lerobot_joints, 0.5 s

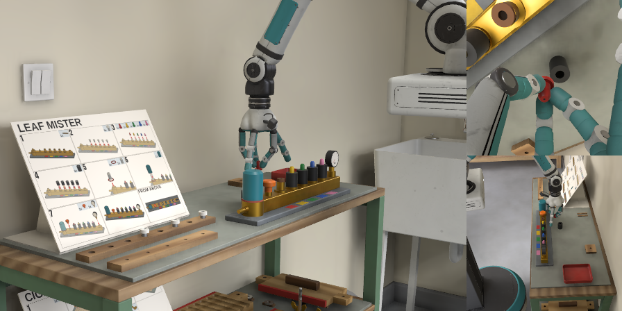R joints 4 44 107 0 29 6, 561 -36 128, 0 0 -100, 98 -18 0, 8, tips 0 -12 146, 97 -31 142, 7 10 146, -7 9 146, -98 -32 141. Torso joints 859. Camera -163 1670 441, 42 -89 -16, -90 -43 1
{"j1.pos": 4.1, "j2.pos": 43.6, "j3.pos": 107.4, "j4.pos": 0.0, "j5.pos": 29.1, "j6.pos": 6.3, "grip.pos": 5, "thumb_x.pos": 0.0, "thumb_y.pos": -12.1, "thumb_z.pos": 145.6, "index_x.pos": 96.6, "index_y.pos": -31.2, "index_z.pos": 141.7, "middle_x.pos": 7.3, "middle_y.pos": 9.6, "middle_z.pos": 145.6, "ring_x.pos": -6.6, "ring_y.pos": 9.3, "ring_z.pos": 146.1, "little_x.pos": -98.3, "little_y.pos": -32.0, "little_z.pos": 140.6, "t1.pos": 859.2}

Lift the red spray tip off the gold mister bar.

{"j1.pos": 3.7, "j2.pos": 54.4, "j3.pos": 97.7, "j4.pos": -0.2, "j5.pos": 27.7, "j6.pos": 6.8, "grip.pos": 0, "thumb_x.pos": 0.0, "thumb_y.pos": -2.0, "thumb_z.pos": 139.4, "index_x.pos": 93.3, "index_y.pos": -30.2, "index_z.pos": 143.9, "middle_x.pos": 1.3, "middle_y.pos": 1.7, "middle_z.pos": 140.8, "ring_x.pos": -0.6, "ring_y.pos": 0.3, "ring_z.pos": 140.1, "little_x.pos": -92.6, "little_y.pos": -29.6, "little_z.pos": 143.9, "t1.pos": 859.3}
